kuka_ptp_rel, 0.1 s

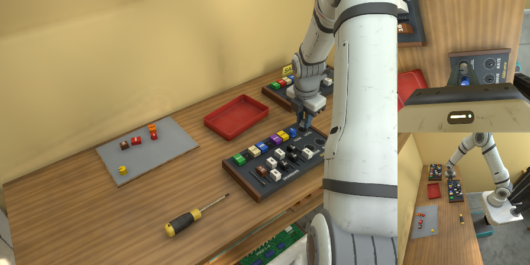R joints 42 40 105 -16 29 62, 457 -393 915, 0 -18 -98, -100 0 0, 20. Torso joints 567. Base. Camera 3 267 1541, 65 -38 -66, -55 -83 -6

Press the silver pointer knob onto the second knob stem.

PTP_REL {A1 -0.01, A2 0.37, A3 -0.04, A4 -0.18, A5 -0.32, A6 0.21}
GRIP(0.3)
